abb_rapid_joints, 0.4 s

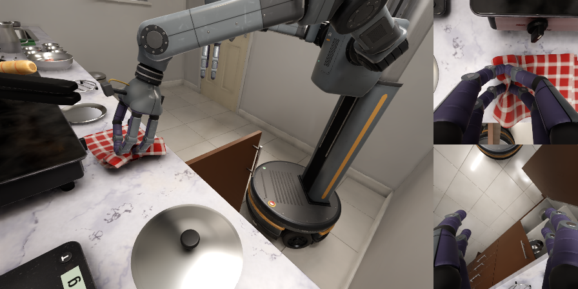R joints 92 18 -82 89 92 -98 -19, 643 51 963, 0 0 -100, 0 100 0, 151, tips 22 -87 176, 22 87 176, -22 87 176, -22 -87 176. L joints -61 142 14 48 -45 51 -56, 805 581 879, 27 26 -93, 70 -72 0, 0, tips 22 4 176, 22 -8 177, -22 -6 176, -22 14 175. Torso joints 538. Camera 590 1002 1210, -2 -83 -56, -99 -5 12
T_ROB_R: MoveAbsJ [92.4,18.3,-82.4,89.4,92.2,-98.4,-18.6], vmax, fine, tool0;
T_ROB_R: g_MoveTo 151.3;
T_ROB_R: Set_thumb [22.1,-87.4,176.0];
T_ROB_R: Set_index [22.1,87.2,176.1];
T_ROB_R: Set_middle [-22.1,87.2,176.1];
T_ROB_R: Set_ring [-22.1,-87.2,176.1];
T_ROB_L: MoveAbsJ [-61.5,141.8,14.2,48.3,-44.8,51.4,-56.1], vmax, fine, tool0;
T_ROB_L: g_MoveTo 0.0;
T_ROB_L: Set_thumb [22.1,4.4,176.4];
T_ROB_L: Set_index [22.1,-7.6,177.2];
T_ROB_L: Set_middle [-22.1,-6.5,176.0];
T_ROB_L: Set_ring [-22.1,14.1,175.3];
Set_torso [537.6];

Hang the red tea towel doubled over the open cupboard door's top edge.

T_ROB_R: MoveAbsJ [92.4,18.3,-82.4,89.4,92.3,-98.5,-18.6], vmax, fine, tool0;
T_ROB_L: MoveAbsJ [-51.6,141.6,14.5,53.1,-49.0,57.9,-53.3], vmax, fine, tool0;
T_ROB_L: Set_thumb [22.1,-28.1,155.4];
T_ROB_L: Set_index [22.1,40.0,143.7];
T_ROB_L: Set_middle [-22.1,36.8,145.6];
T_ROB_L: Set_ring [-22.1,-29.1,148.1];
Set_torso [536.8];
